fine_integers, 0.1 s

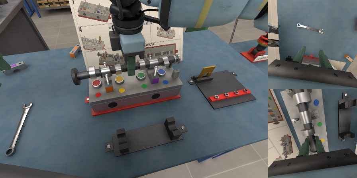R 498 61 970, 0 0 -100, -93 -37 0, 22. L 371 328 1038, -1 1 -100, 93 35 -1, 46. Base. Head 8 51. Camera 213 10 1231, 62 8 -78, 13 -99 0
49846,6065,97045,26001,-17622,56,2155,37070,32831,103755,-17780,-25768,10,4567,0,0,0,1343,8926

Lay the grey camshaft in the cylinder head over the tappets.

49810,6062,97161,26027,-17632,15,0,36982,32817,103818,-17783,-25772,2,4567,-10,-8,1,1340,8921
